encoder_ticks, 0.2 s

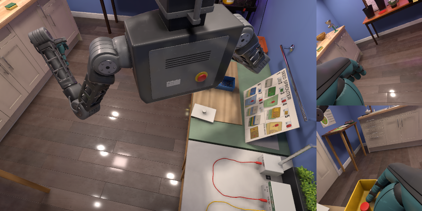R joints 2 46 -16 73 100 -93 -54, 303 -347 880, -68 32 -67, 47 88 -6, 14, tips 15 25 124, 16 65 126, 6 44 71, -10 41 63. L joints 3 26 36 119 42 -98 -9, 438 486 1140, 3 -8 -100, -100 -3 -3, 96, tips 15 24 117, 21 -116 117, 4 -118 119, -13 -118 115. Torso joints 671. Base. Camera -484 203 1775, 57 -15 -81, -27 -96 -2
2065,2571,1861,2881,3182,995,1430,14,15,25,124,16,65,126,6,44,71,-10,41,63,2077,2349,2458,3407,2532,936,1941,96,15,24,117,21,-116,117,4,-118,119,-13,-118,115,671,0,0,2048

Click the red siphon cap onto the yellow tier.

2042,2587,1877,2921,3187,1010,1437,16,15,25,125,15,68,125,6,44,72,-10,40,66,2077,2349,2459,3407,2531,936,1941,96,15,24,117,21,-117,117,4,-118,119,-13,-118,115,671,0,0,2048
